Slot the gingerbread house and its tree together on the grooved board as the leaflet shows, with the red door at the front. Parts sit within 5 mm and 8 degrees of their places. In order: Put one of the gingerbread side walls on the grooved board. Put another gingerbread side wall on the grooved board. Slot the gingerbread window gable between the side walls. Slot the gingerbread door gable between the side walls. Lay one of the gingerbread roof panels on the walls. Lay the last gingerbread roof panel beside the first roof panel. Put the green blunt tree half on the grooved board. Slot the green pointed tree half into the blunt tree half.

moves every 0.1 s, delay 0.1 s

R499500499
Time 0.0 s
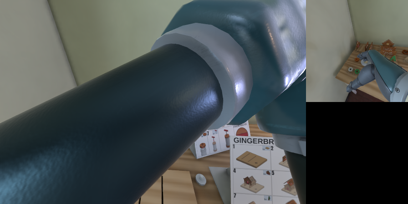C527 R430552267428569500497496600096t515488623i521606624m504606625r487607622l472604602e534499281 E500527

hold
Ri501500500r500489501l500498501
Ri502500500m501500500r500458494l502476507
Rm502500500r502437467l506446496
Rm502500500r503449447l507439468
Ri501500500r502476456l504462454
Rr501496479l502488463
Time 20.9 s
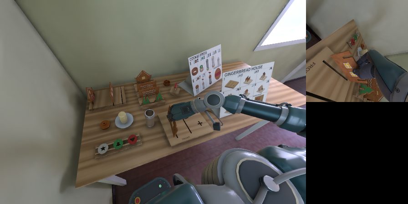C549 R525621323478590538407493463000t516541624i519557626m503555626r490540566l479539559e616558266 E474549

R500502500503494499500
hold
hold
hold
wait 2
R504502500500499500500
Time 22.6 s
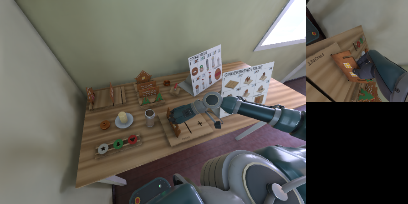C549 R527626324474588540413497450000t516541624i519557626m503555626r490540566l479539559e616561266 E474549

R500502497
R499502499498500499500
R498503501496500499500
R498503502496500499500
R499503501497500499500
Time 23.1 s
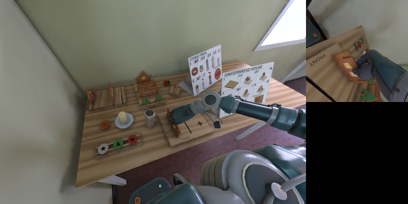C549 R527628324476590536413497451000t516541624i519557626m503555626r490540566l479539559e615561268 E474549

R499501501
R499501500499500499500
R499500500
hold
hold
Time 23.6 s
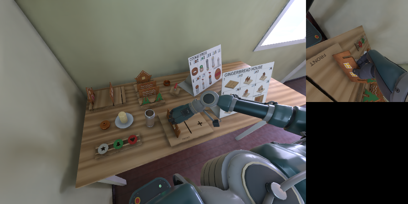C549 R527629324477591534413496451000t516541624i519557626m503555626r490540566l479539559e615561271 E474549

hold
R499503499
R500506500
hold
R500501499t499500499
hold
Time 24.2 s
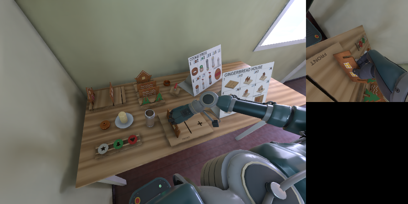C549 R527630325477591534413496451000t516541624i519557626m503555626r490540566l479539559e615561271 E474549

Rt498501498
Rt499504498i500492497
Rt500503499i500499499m500501500
Rt500502501i500502501m500502501
Rt500501501i500503501m500503501
Rt500499500i500503500m499503500
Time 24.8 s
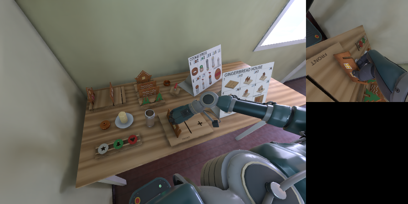C549 R527631325477591534413496451004t516536625i518556625m503553626r490540566l479539559e615561271 E474549

Rt500498499i500503499m499504500
Rt500494499i500506500m499507500
Rt500491499i502510500m501510500
R499498499t500493500i503507501m502508500
R499487499i504504500m503505500
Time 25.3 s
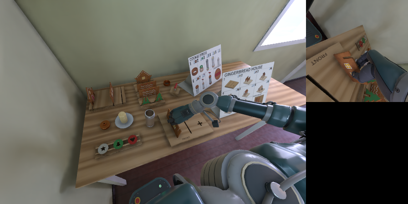C549 R527631324477591534413496451019t516529624i519564625m503563626r490540566l479539559e615561271 E474549

R498474500
R492461503i502500500m502501500
R484454508500501500500
R471458516500502500500
R459467524499503500500
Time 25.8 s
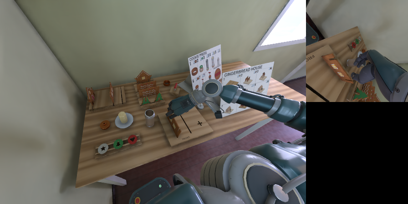C549 R523613327477591534413497451025t515527625i523566625m506566626r490540566l479539559e614561272 E474549

R451476529499503500500
R448481530500503500500
R448485529501503500500
R448488529501503500500e463489548
R448491529500504500500e459486545
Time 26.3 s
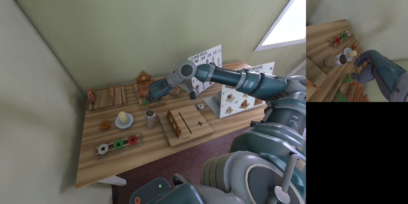C549 R497602342480592534410496456025t515527625i523566625m506566626r490540566l479539559e601557299 E474549

R447494530500504500500
R447498530500504500500
R447501530501504500500
R448504530501504500500
R449506530501504501500e449498525
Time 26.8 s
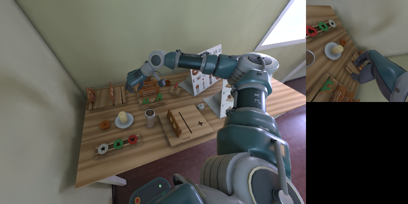C549 R469599359483592535407497463025t515527625i523566625m506566626r490540566l479539559e577550321 E474549

R449510530501503501500e448501521
R449513530501503500500e444505518
R450516530500504500500e443512514
R451517529500504500500e441515510
R452519528501503500500e438518506
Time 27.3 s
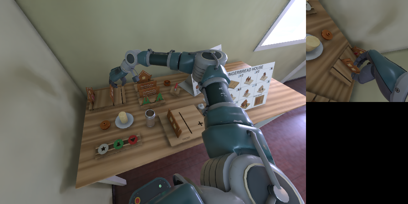C549 R442605375485593534405496469025t515527625i523566625m506566626r490540566l479539559e547552332 E474549

R453520528502503500500e436519500
R459520525
R468519520501502500500
R480517513
R490514507
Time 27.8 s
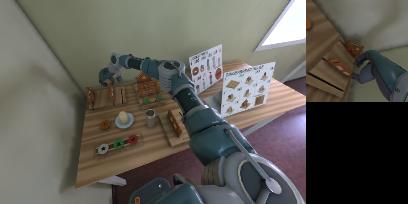C549 R421615388487593535404496473025t515527625i523566625m506566626r490540566l479539559e516561331 E474549

R497509503
R499505500
hold
hold
hold
R500499498
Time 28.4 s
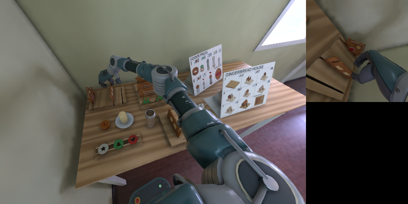C549 R418618390486592536404496473025t515527625i523566625m506566626r490540566l479539559e509565329 E474549

R500500498
R500506498
R501513498
R501519498
R501520498
R500517498
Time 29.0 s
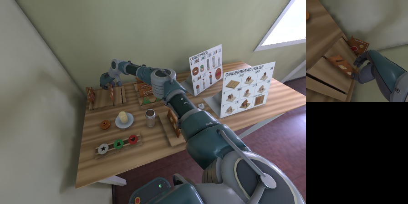C549 R419624390487592536404497473025t515527625i523566625m506566626r490540566l479539559e508568329 E474549

R500513498
R501506498
hold
R500499497
hold
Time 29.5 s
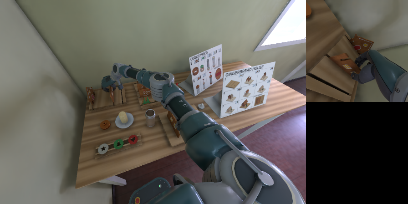C549 R419629390486592536404496473025t515527625i523566625m506566626r490540566l479539559e507571328 E474549

hold
hold
R501499497
hold
hold
R501499498
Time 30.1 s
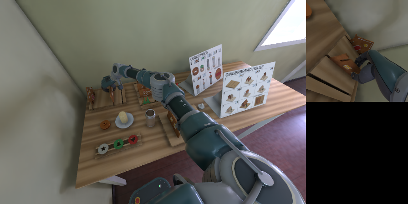C549 R419629390486592536404496473025t515527625i523566625m506566626r490540566l479539559e508571328 E474549

hold
hold
Rt501514499i498492500m498491500
hold
Ri498492500m498490500
Ri499491499
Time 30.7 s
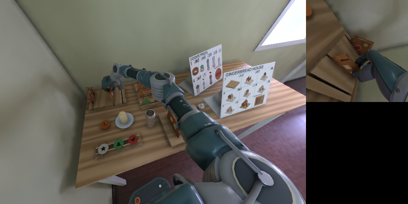C549 R419629390486592536404497473009t516536624i522561626m505560626r490540566l479539559e508571328 E474549

Rt500503500m500494499
Rt499506500i500493498m500493498
Rt499509498i499491496m500492496
Rt499513497i499491496m501492496
Rt500516494i499490495m501492495
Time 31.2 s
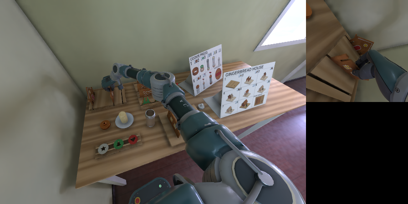C549 R419629390486592536404497473002t516537626i521554625m503554626r490540566l479539559e508571328 E474549

R500499497t500517493i500489495m501493495
hold
hold
R500490498
R500479498e500486502
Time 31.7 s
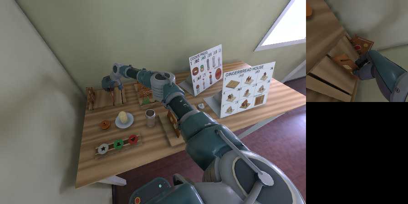C549 R419629390487592536404497473001t515538625i522553625m504554625r490540566l479539559e508571328 E474549

R500468498
R499461498
R499460497
R500463498
R500471498
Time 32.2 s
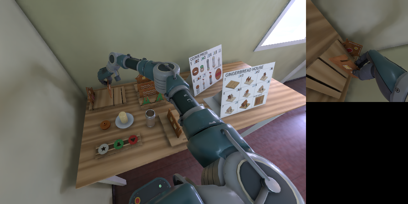C549 R419612390487592536404497473001t515538625i522553624m504554624r490540566l479539559e511562330 E474549

R499479498
R499488498
hold
hold
hold
R509491494
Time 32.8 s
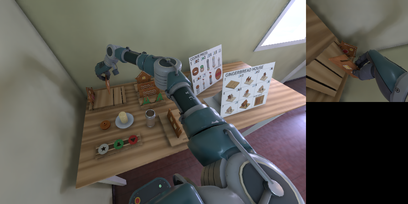C549 R419604390487592536404497473001t515538625i522553624m504554624r490540566l479539559e511557330 E474549

R519482489e529485506
R533474484
R542472478
R549473475501500499500
R550474474e558481495
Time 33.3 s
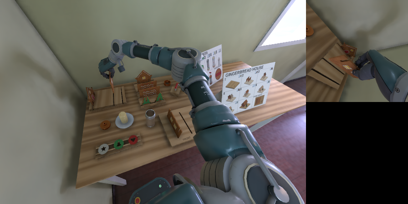C549 R432595384486592536404497473001t515538625i522553624m504554624r490540566l479539559e530549333 E474549

R550474474e555484491
R551475474e555489487
R552477474500499499500e553493484
R553480473e553497480
R554484473e552502477
